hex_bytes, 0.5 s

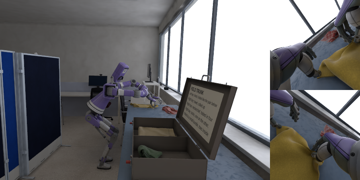R 260 522 2389, 1 100 0, 96 -1 -29, 1, tips 17 42 123, 24 58 125, 5 58 124, -13 53 122. L 352 513 2526, 33 91 -26, -73 42 54, 50, tips 15 -14 124, 21 -79 126, 4 -80 125, -12 -80 122. Base. Camera 543, 0 12 99, 100 -3 0

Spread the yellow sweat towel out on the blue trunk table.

6B89587E173C8096D3FFF8008008008008008007FD7F37FD800800800800800800800800800758800800800800800800800800800800800800800800800
